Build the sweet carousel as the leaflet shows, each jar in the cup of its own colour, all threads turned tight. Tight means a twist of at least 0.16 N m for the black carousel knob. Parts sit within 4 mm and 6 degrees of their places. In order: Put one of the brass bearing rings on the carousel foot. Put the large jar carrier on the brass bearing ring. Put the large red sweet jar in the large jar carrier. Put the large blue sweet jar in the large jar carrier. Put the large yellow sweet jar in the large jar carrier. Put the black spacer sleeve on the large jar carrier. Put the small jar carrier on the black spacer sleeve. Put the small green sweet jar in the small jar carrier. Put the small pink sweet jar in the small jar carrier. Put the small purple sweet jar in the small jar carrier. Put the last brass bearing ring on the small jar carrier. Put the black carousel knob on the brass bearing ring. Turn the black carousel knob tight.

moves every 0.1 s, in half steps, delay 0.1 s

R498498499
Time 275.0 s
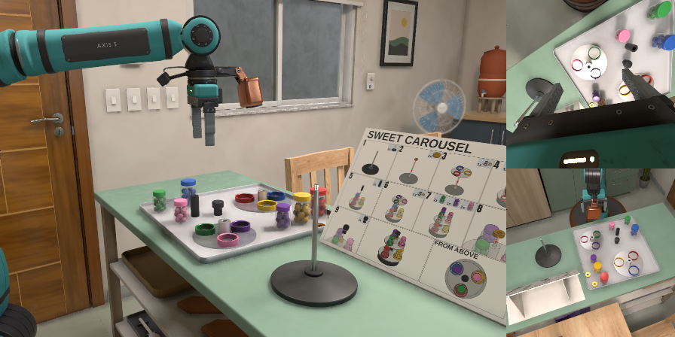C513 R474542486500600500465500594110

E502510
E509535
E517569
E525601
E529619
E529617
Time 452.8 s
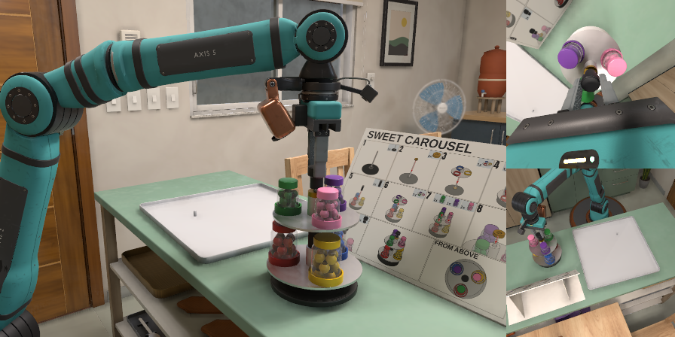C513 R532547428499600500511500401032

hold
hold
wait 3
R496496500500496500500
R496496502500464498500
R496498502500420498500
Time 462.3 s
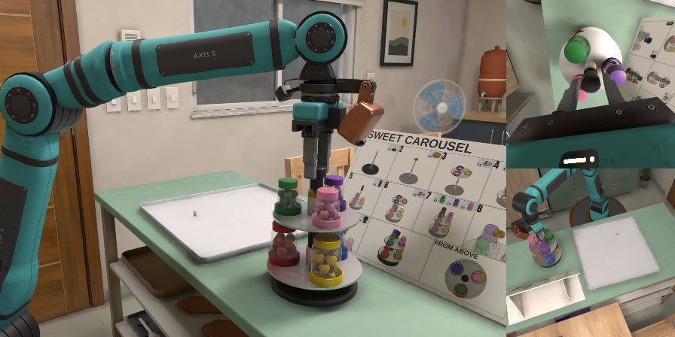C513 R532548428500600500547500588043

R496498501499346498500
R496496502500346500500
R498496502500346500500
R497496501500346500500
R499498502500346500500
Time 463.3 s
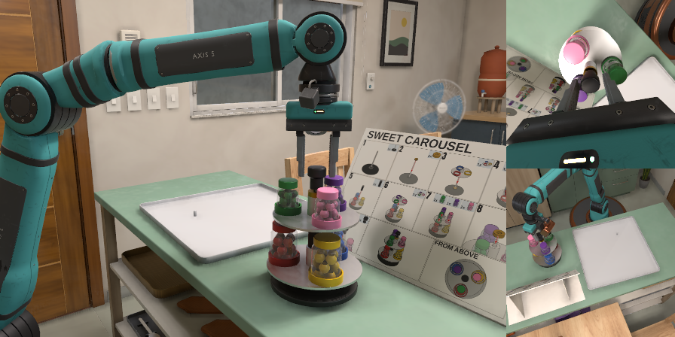C513 R532548428500600500400500500043

R498498502500346500500
R497498501500348500500
R497498500500382500500
R497496500499428501500
R498496501498468501500
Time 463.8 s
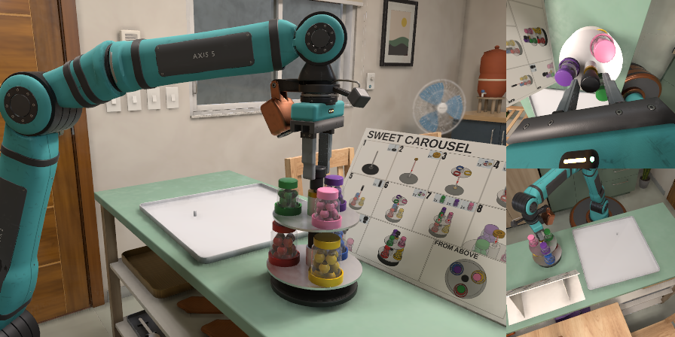C513 R532548428500600501446501416043

R496496502498490501460
R496496502500498500460
R496496502500500500462
hold
R496496502500502500500
R496496502500536500500
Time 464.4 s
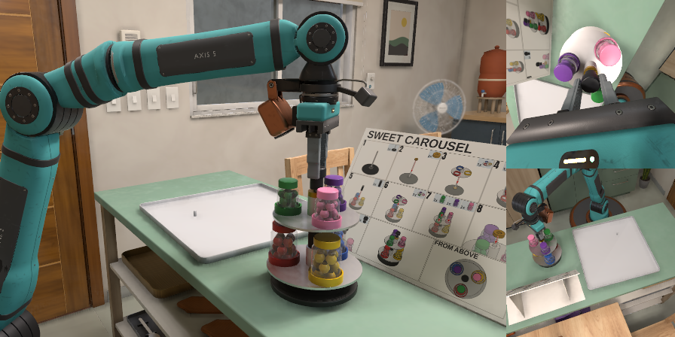C513 R532548428499600500458500409032

R496496502500582500500
R496496502500622500500
R496496500500644500500
R496496501500650500500
R496496502500654500500
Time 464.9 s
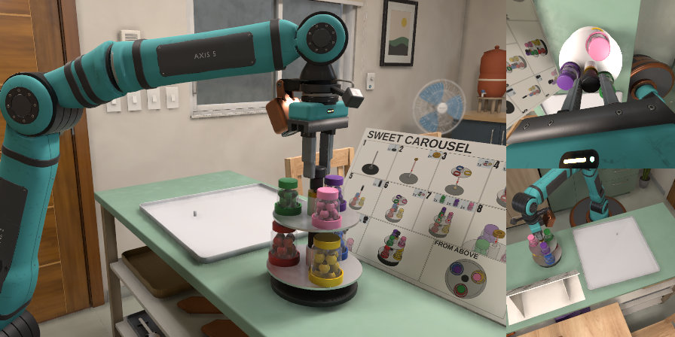C513 R532548428499600500419500441032

R497496501500654500500
R496496501500654500500
R496496500500654500500
R496496501500654500500
R496496502500654500500
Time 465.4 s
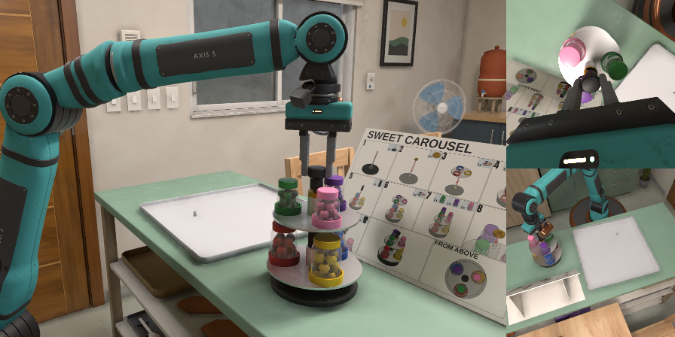C513 R532548428500600501408500538032

R496496501498654501500
R496496501499654501500
R496496502500654500500
R496496500498654499500
R496496501498654500500
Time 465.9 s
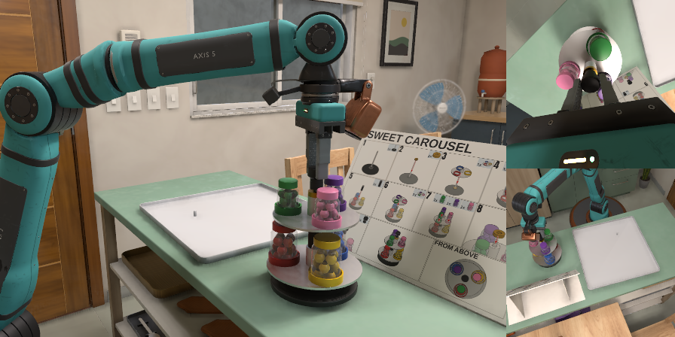C513 R532548428500600500485500599032

R496496500500656500500
R496496501500656500500
R496496502500654500500
R496496501498654501500
R496496502499654502500
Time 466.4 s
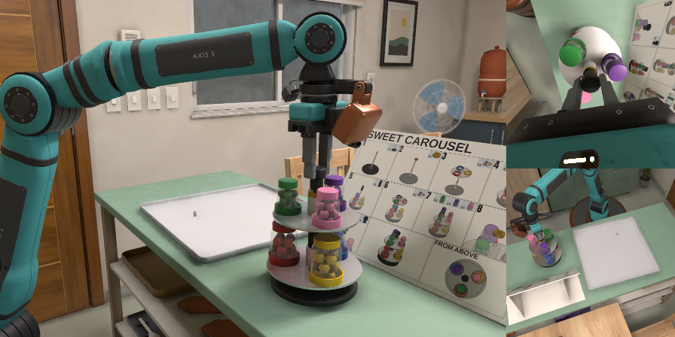C513 R532548428501600500577500564032

R496496500499654502500
R496496501500654500500
R496496502500654500500
R496496501500654502500
R496496501501654502500
